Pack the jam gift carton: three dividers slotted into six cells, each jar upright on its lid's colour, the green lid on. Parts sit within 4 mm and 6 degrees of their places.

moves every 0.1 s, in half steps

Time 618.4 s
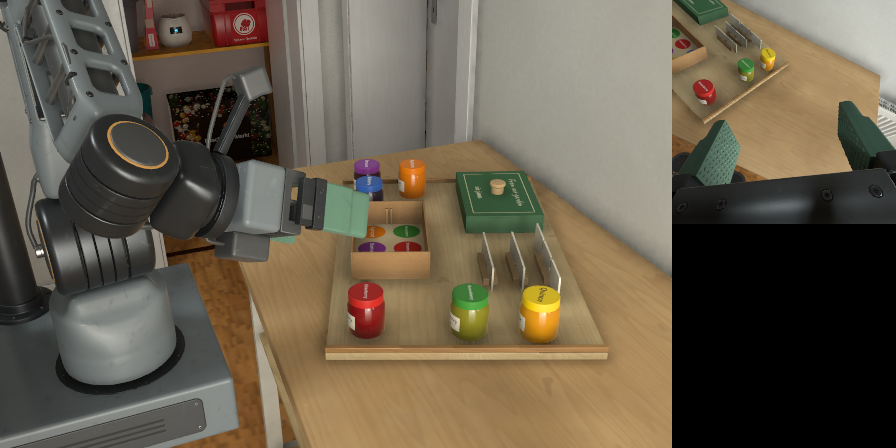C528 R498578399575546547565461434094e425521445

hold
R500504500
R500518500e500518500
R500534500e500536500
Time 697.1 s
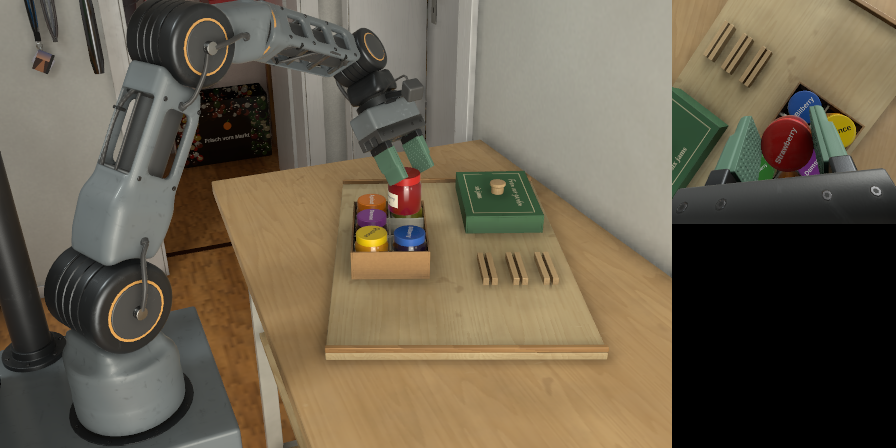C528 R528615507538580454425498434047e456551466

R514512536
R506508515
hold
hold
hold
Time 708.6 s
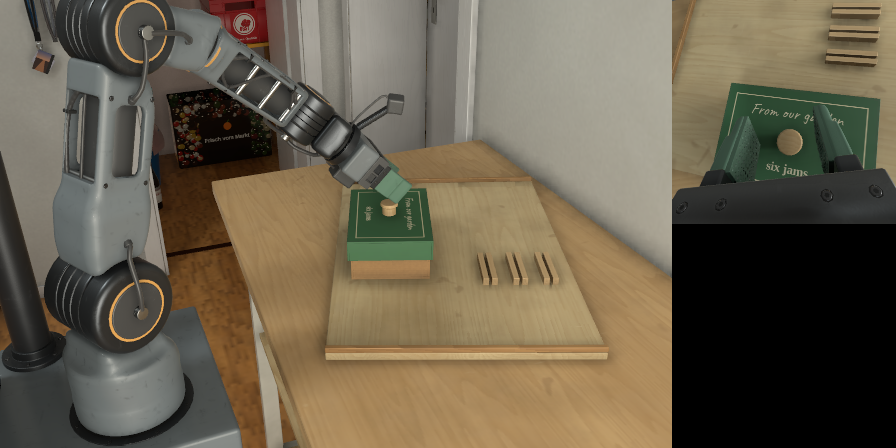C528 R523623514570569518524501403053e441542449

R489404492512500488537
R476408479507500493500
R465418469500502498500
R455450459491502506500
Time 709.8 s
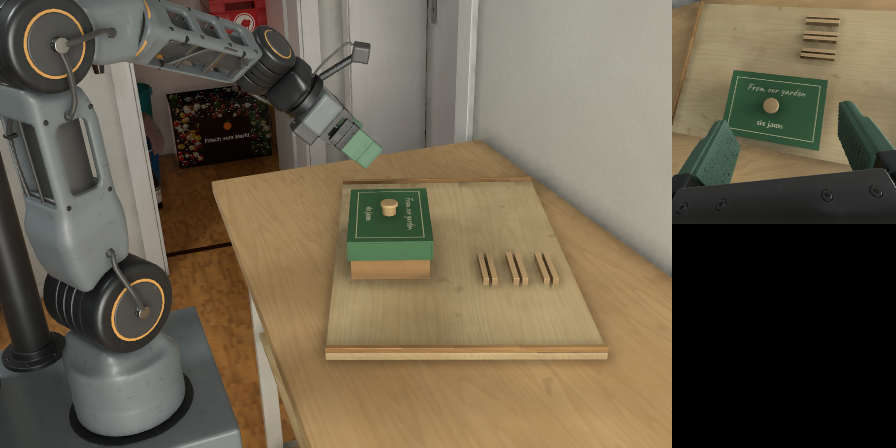C528 R509601503568572515524498403094e426540431

hold
hold
hold
hold
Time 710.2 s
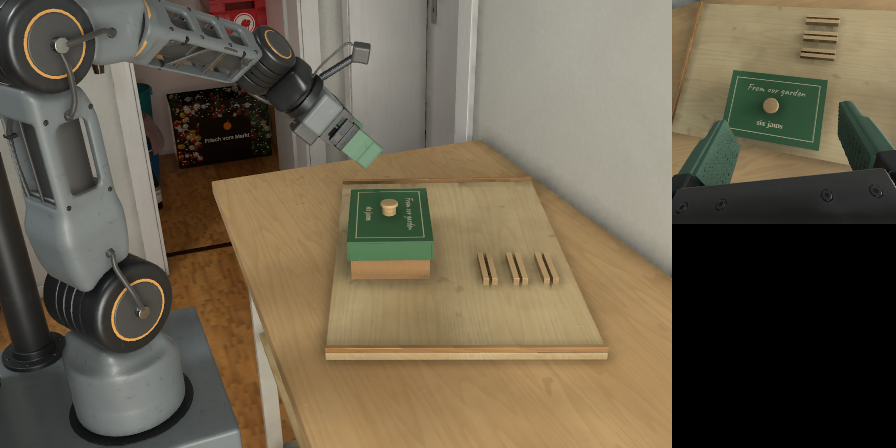C528 R510601503568572515524498403094e426540431

hold
hold
hold
hold
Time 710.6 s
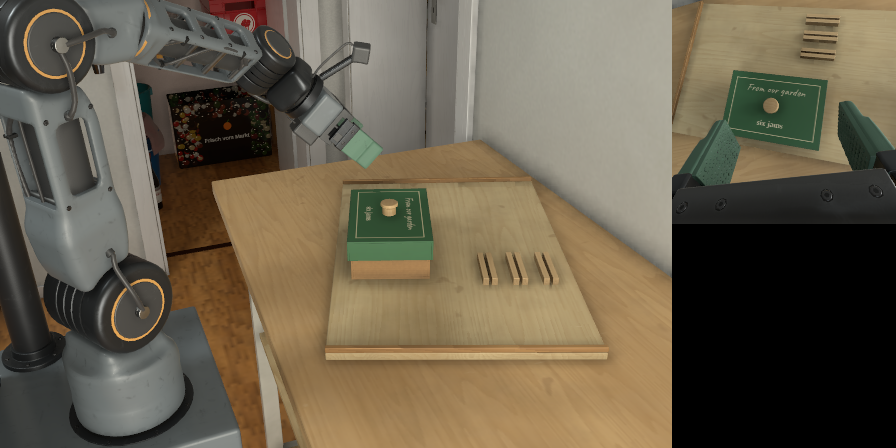C528 R510601503568572515524498403094e426540431

done
